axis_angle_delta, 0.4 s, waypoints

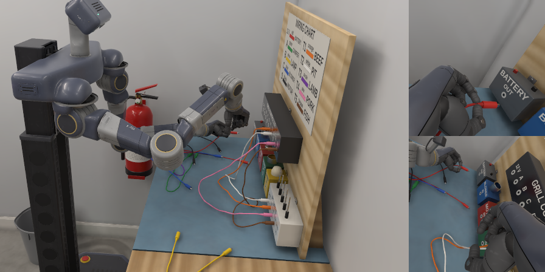R 565 8 229, -2 -3 -100, 39 92 -3, 10, tips 18 29 106, 18 65 107, 6 44 74, -10 40 66, -21 39 60. L 591 361 72, 91 2 -41, -3 -99 -13, 0, tips 17 -36 107, 19 -52 109, 7 -45 63, -10 -42 56, -22 -41 51. Base. Camera 468 -1260 786, 0 91 -41, 100 3 7

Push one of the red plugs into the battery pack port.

right position: -0.1 0.0 0.0; thumb: 0.0 0.0 0.0; index: 0.0 0.0 0.0; middle: 0.0 0.0 0.0; ring: 0.0 0.0 0.0; little: 0.0 0.0 0.0
left position: 3.0 3.7 -2.0; rotation: -0.94 0.17 0.29 16.8; thumb: 0.3 -2.0 -1.2; index: 0.4 1.8 -1.4; middle: 0.0 0.0 0.0; ring: 0.0 0.0 0.0; little: 0.1 0.0 0.1
base: 0.0 0.0 0.0
